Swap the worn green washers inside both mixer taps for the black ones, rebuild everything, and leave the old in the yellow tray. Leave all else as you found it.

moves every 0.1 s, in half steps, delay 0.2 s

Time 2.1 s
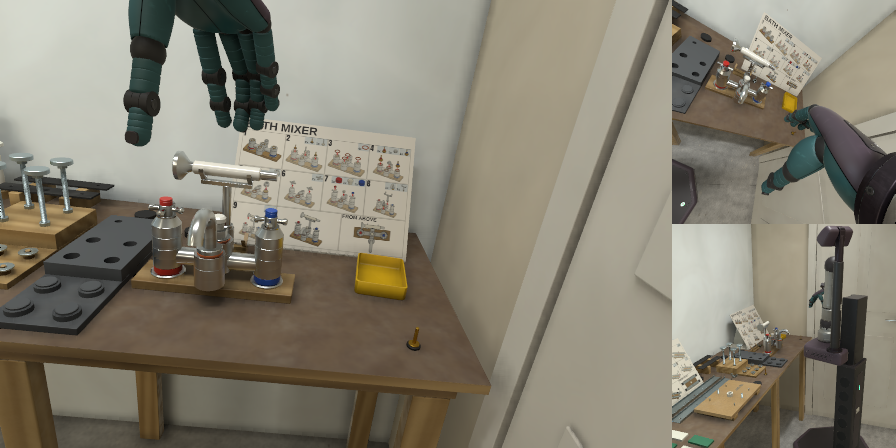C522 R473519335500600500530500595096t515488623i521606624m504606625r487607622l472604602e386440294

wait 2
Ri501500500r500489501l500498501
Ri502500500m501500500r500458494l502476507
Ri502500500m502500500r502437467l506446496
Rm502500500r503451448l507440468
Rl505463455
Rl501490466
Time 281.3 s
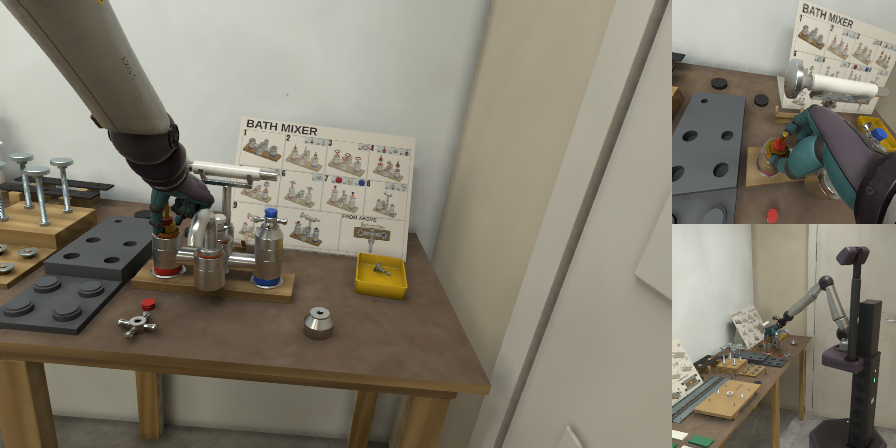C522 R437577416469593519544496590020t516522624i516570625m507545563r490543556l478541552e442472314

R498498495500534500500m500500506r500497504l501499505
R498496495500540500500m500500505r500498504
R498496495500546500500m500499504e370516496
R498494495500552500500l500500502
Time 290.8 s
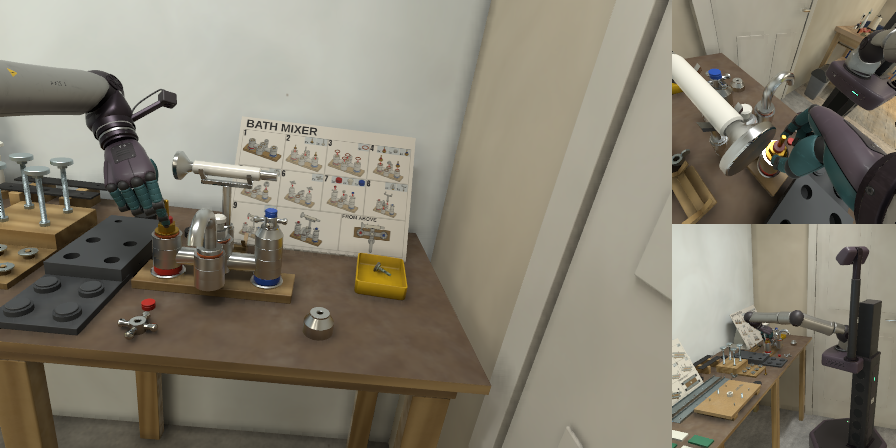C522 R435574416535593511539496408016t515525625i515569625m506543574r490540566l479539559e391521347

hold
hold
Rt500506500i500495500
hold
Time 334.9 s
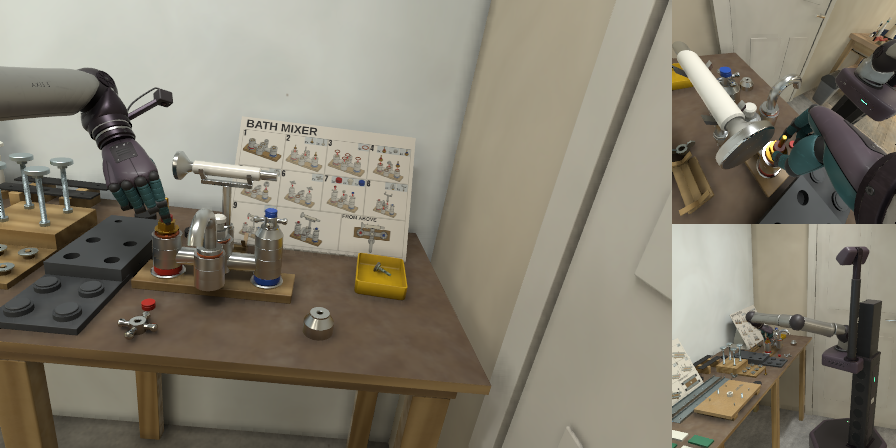C522 R435574415530593519561496421007t516531624i515561625m506544567r490540559l479540554e378522338

R511498493501378498500t500512497i502485495m500500497l500501498
R512498496501378498500t501514496i503485495m500501498r499501499
R512498496503378499500t501515496
R511498498503378499500t501513496i502487496r500501499
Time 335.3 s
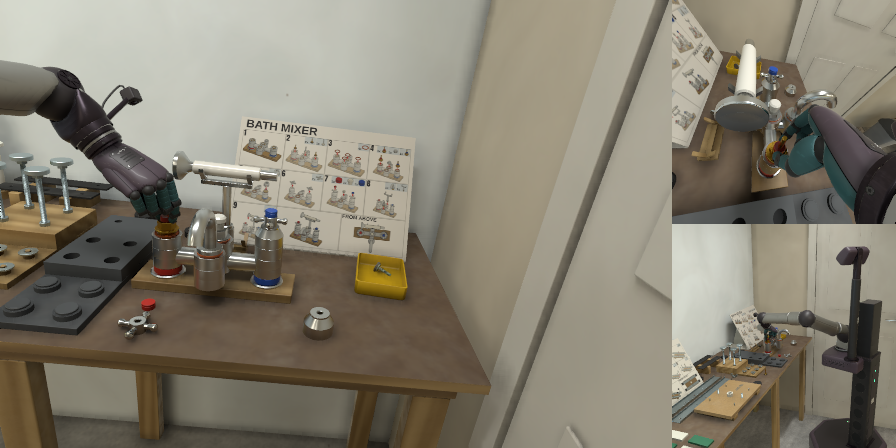C522 R436573415513594533596497472007t515531624i516560625m506544564r490541557l478542552e371509320

R511500500503380499500t501512497i501489497r500501499
R510500501503386499500t501514496i501487496
R508498501503404499500t501517495i503485495
R504498501503424499500i502486495
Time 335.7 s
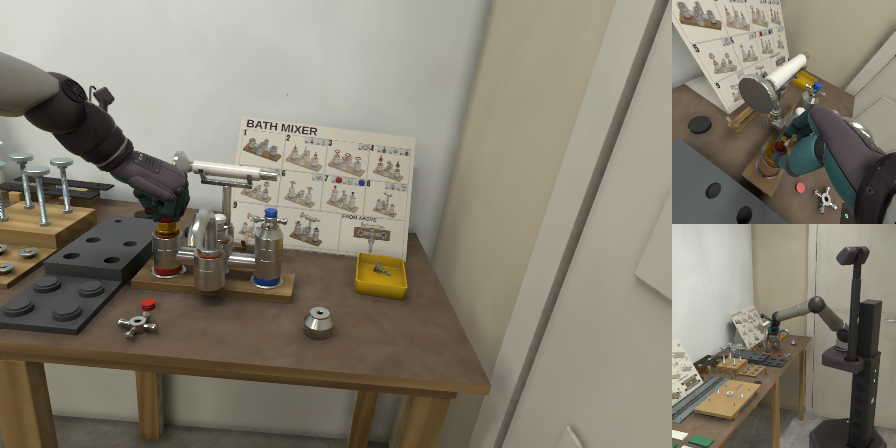C522 R437573415489594534593497536007t516530624i516559625m506545563r490542556l478542551e388486312

R504498501503440499500t499517495e647442499
R502498501502448501500
R504498501502452501500
R504498501500454500500
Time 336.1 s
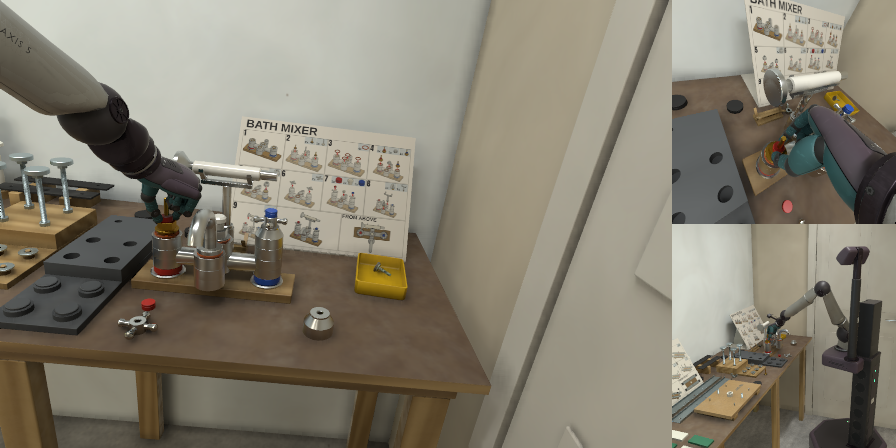C522 R437574415477593527570496571007t517530624i516559625m506545563r490543556l478542551e413474312

R504498501500454500500e633488503
R504498501500454500500
R504494501501464503500
R504492501501478503500
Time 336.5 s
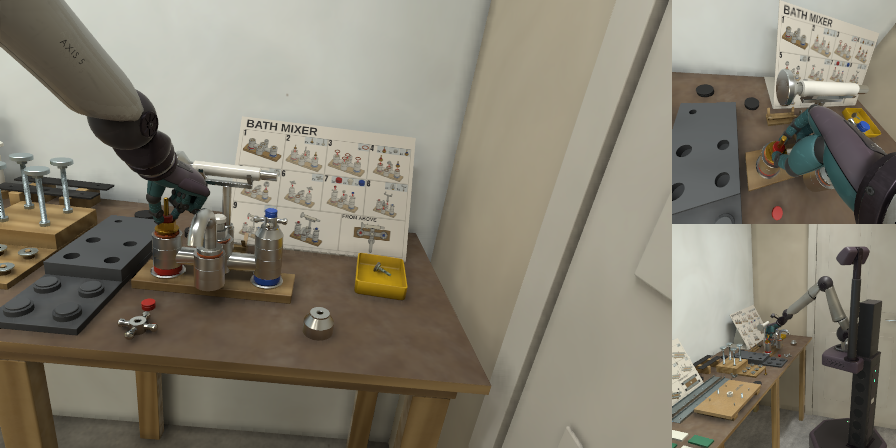C522 R437573416472594521550496587007t516530624i516559625m506545563r490543556l478542551e434471312

hold
R503492499
Rt500515495
R503496499t500510497i502491497r500501500
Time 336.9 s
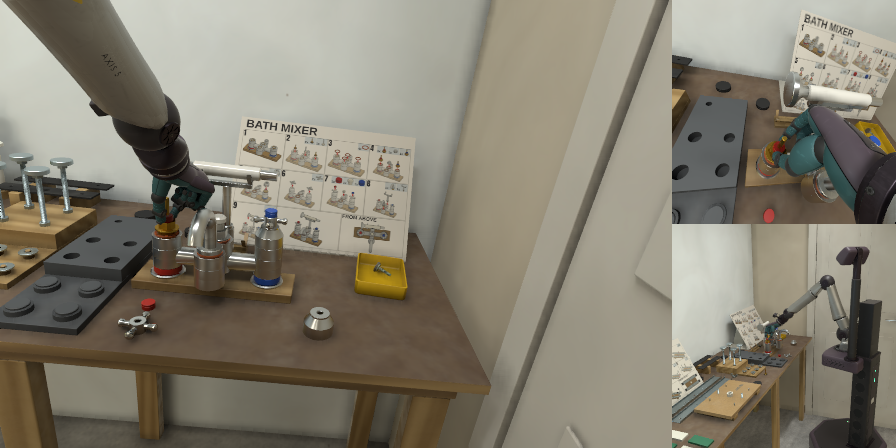C522 R437573416469593517538496592007t515531624i516560625m506545563r490543556l478542551e442471312

Rt500506498i501494498
hold
hold
R501472496
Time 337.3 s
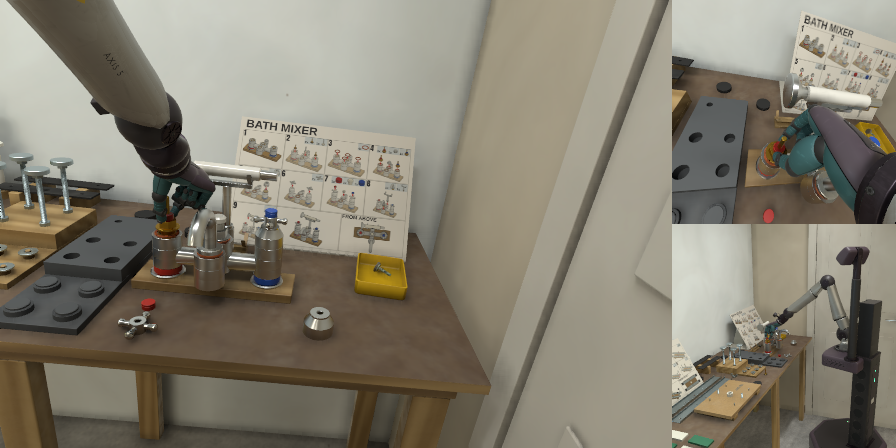C522 R437573416468593517538496592008t514530624i516560625m506545563r490543556l478542551e442471312

R504444495
R521412488500496500500t501508498i501493498
R542394477500492500500i501494498e495478437
R570390463500488500500t501509498i501492498
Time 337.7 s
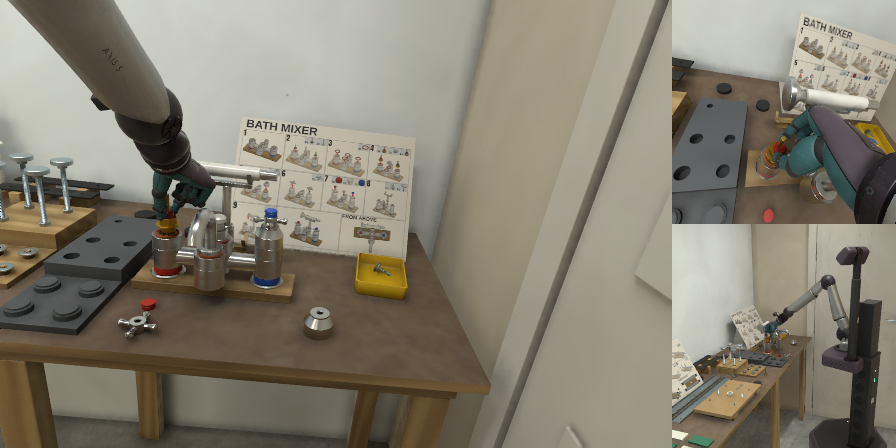C522 R437568416468593517539496592008t514530624i516560625m506545563r490543556l478542551e440469308

R591396452500484500500t501511498i501490497
R609416443500482500500t502512497i502488496
R622442437500480500500t501513496i502487495
R628482433500480500500t502515495i503485494
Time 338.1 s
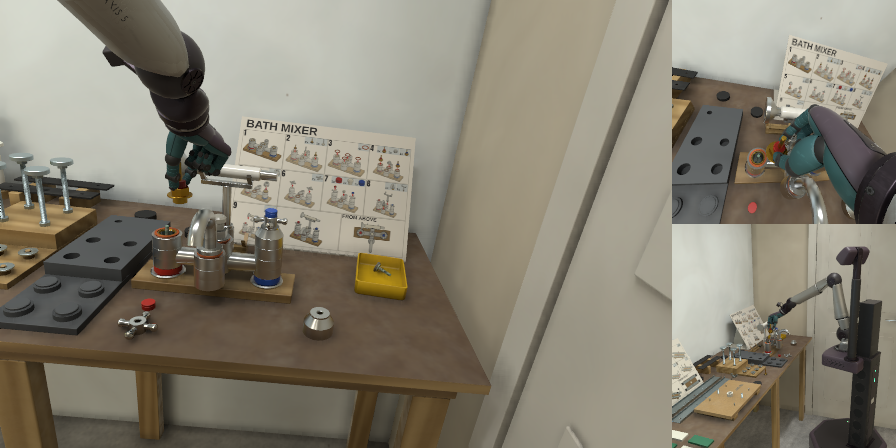C522 R448552411468593515533496594007t514531624i515561625m506545563r490543556l478542551e442466297

R625520434500480500500t502516495i503484494
R607566443500480500500
R586602454500480500500
R568628465499480502500
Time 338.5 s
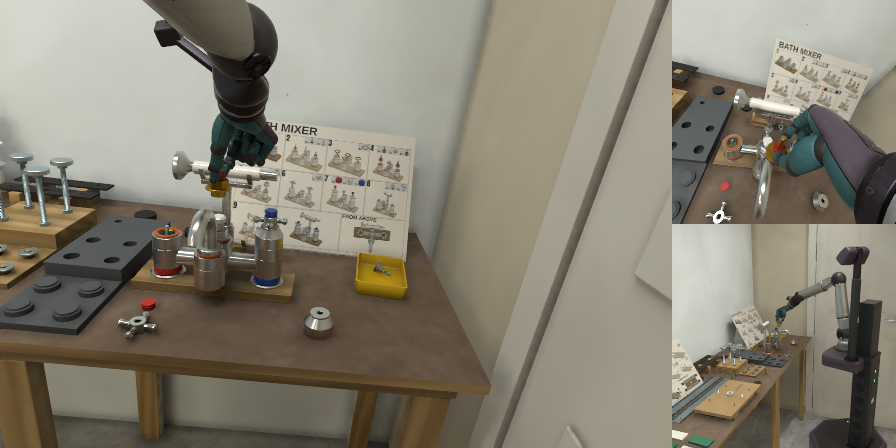C522 R467550401466593511523496597007t515531624i516560625m506545563r490543556l478542551e448467295

R558638469500482500500
R552644472500482500500
R548642472502482501500
R540632478502486501500
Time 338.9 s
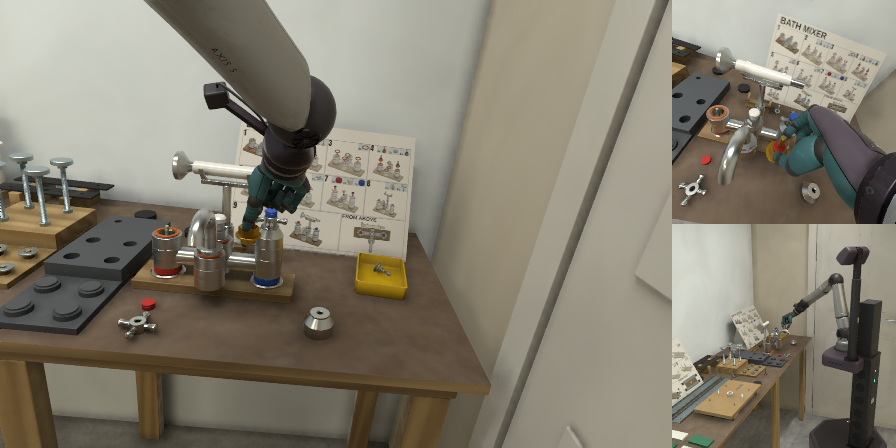C522 R478569395465593507512497599007t515531624i516560625m506545563r490543556l478542551e461472304

R527616484
R516592491
R506568494500498500500
R502540494
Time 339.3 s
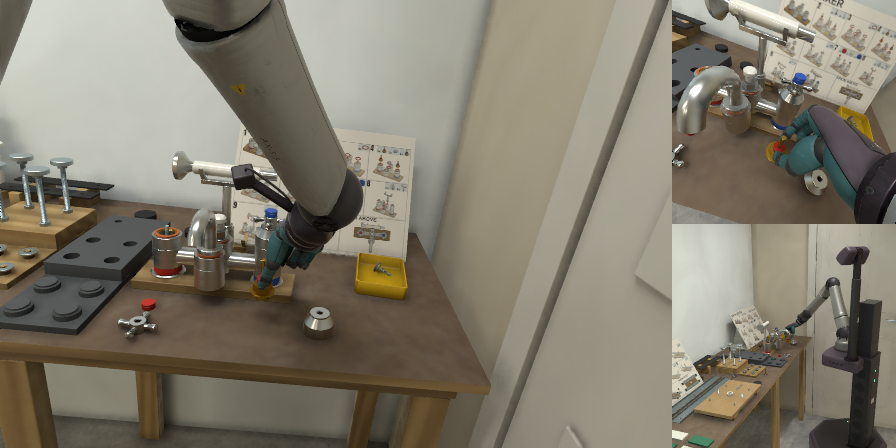C522 R484589392464593505505496600007t515531624i516560625m506545563r490543556l478542551e475480310

R499518497
hold
hold
hold
